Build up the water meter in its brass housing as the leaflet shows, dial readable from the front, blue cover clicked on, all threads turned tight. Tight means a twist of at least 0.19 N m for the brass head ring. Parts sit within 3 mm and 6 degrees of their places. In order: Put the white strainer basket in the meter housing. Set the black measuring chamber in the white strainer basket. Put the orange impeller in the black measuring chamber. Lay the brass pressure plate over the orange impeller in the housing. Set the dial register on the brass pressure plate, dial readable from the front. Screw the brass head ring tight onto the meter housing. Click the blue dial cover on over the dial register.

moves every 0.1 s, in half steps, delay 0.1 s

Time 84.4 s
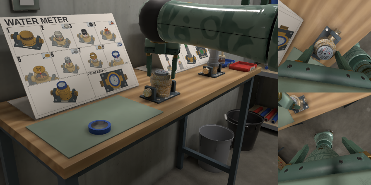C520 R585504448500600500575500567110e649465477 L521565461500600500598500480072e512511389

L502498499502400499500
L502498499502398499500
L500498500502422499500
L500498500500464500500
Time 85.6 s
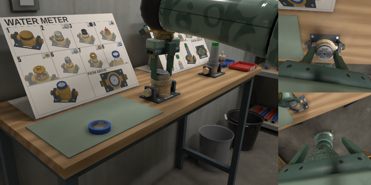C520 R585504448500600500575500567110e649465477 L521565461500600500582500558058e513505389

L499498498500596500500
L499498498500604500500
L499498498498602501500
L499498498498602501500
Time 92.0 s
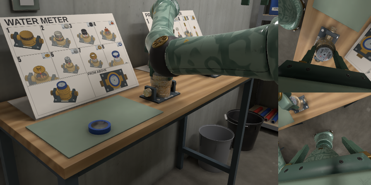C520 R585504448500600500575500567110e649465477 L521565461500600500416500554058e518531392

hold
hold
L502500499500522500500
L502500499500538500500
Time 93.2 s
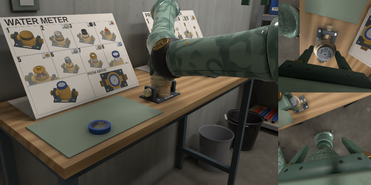C520 R585504448500600500575500567110e649465477 L521565461500600500428500570072e519532392

hold
L500480500501494502500
L497458495501490502500
L485446477500486500500
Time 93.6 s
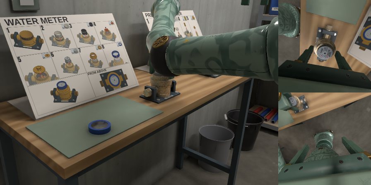C520 R585504448500600500575500567110e649465477 L521562461499600500426500568072e519531392

L470446455502484499500
L455472432502484499500
L445504417499484498500e434494419
L441520412499482498500
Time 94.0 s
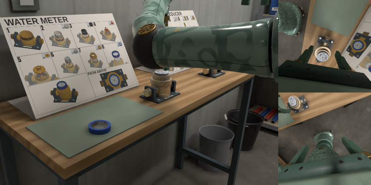C520 R585504448500600500575500567110e649465477 L513555450499600501419499559072e509524384

L441522412499484498500
L441524412497484499500
L441524412497482499500
L442524413500482500500
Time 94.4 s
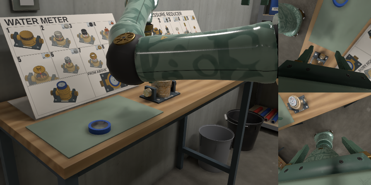C520 R585504448500600500575500567110e649465477 L500560431500600500412499548072e498527364

L441522412500484500500
L441522412500484500500
L441522414500484500500
L444522419499484498500e499516426
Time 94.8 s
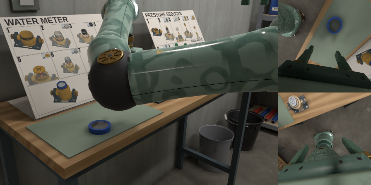C520 R585504448500600500575500567110e649465477 L487565411500600501407499536072e493530344

L450520425497484499500e503514436
L464516445498486501500
L478508467500490500500
L489504483
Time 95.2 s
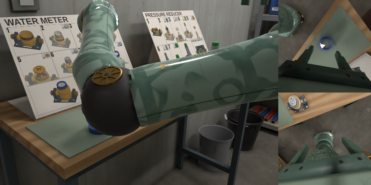C520 R585504448500600500575500567110e649465477 L478569397500600500403500525072e494533330

hold
hold
hold
hold
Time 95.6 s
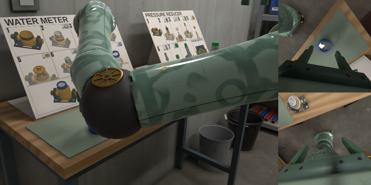C520 R585504448500600500575500567110e649465477 L477569396500600500403500524072e494533328

hold
L503498501
hold
hold
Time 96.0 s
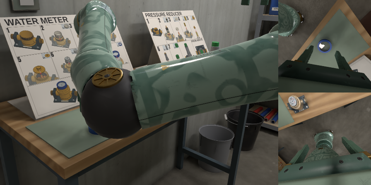C520 R585504448500600500575500567110e649465477 L477569396500600500403500524072e494533328

hold
L501510502
L501522502
L501530502
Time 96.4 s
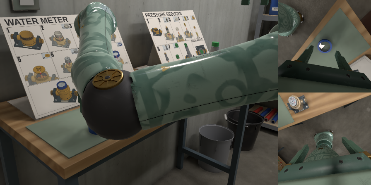C520 R585504448500600500575500567110e649465477 L477571397500600500403500524072e494534329

L501530502
L502530499
L502528499
L500522500
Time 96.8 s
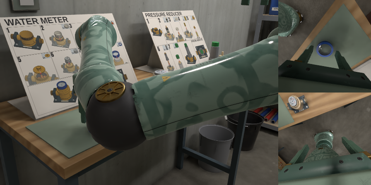C520 R585504448500600500575500567110e649465477 L477578397500600500403500524072e495538328

L500514500
L502508499
hold
hold
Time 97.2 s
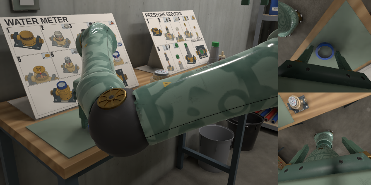C520 R585504448500600500575500567110e649465477 L477581397500600500403500524072e496540328

L500498500500500500475
hold
hold
hold
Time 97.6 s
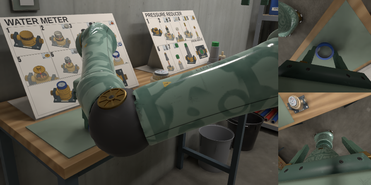C520 R585504448500600500575500567110e649465477 L477581397500600500403500524056e496540328

hold
hold
L501482497
L502458499
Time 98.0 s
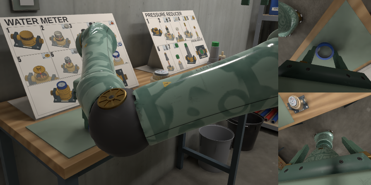C520 R585504448500600500575500567110e649465477 L477580397500600500403500524056e496540328

L503430501
L506410506
L518408524
L532424544
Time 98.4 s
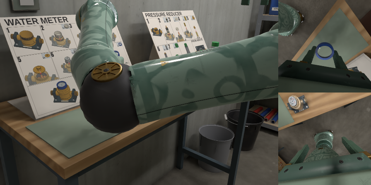C520 R585504448500600500575500567110e649465477 L478564398500600501403500524056e493532329

L546452566
L555478579
L560494583
L561498584
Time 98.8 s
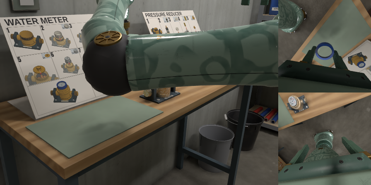C520 R585504448500600500575500567110e649465477 L488556413500600500403500524056e492524342

L560500583
L561500584501500502500
L560500583
L560500583
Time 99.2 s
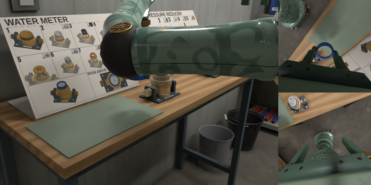C520 R585504448500600500575500567110e649465477 L502556432500600500403500524056e496522361

L558500584
L558500584e551502584
L558500579e556504578
L552500571
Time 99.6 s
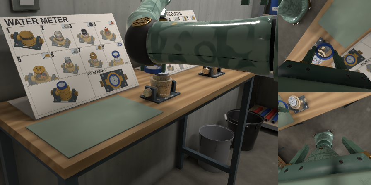C520 R585504448500600500575500567110e649465477 L515556451500600499403500524056e505521380

L537500552
L521500532
L509500513
hold
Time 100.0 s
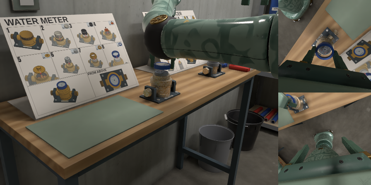C520 R585504448500600500575500567110e649465477 L522556461500600500403500524056e515521391

hold
hold
hold
hold
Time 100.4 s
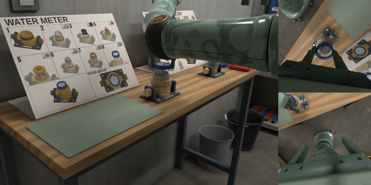C520 R585504448500600500575500567110e649465477 L522556461500600500403500524056e515521391

hold
hold
L497506502
L495512503
